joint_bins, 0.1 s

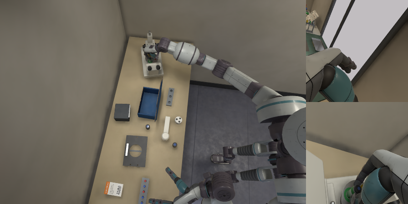R joints 57 53 -9 61 39 -64 16, 775 -793 113, 0 0 -100, 85 -53 0, 9, tips 20 36 153, 25 75 155, 9 56 87. L joints 83 35 -29 133 20 -115 120, 690 179 578, 78 -42 -47, -47 -88 1, 119, tips 21 14 152, 30 -130 154, 6 -130 154. Torso joints 493. Base. Camera 709 177 1518, 2 -38 -92, -100 -2 -2

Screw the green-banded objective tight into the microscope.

128 128 128 128 128 128 128 25 128 125 128 128 131 128 128 128 128 128 128 128 128 128 128 128 255 128 128 128 128 128 128 128 128 128 128 128 128 128
